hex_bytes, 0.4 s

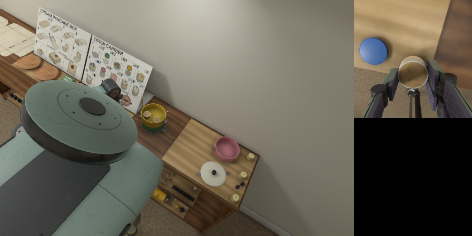R -191 977 687, 0 100 0, 94 0 -33, 39. Base. Camera 1037, 12 79 60, 99 -15 0

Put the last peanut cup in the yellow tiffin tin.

8A9A894DA805810920B51800800800
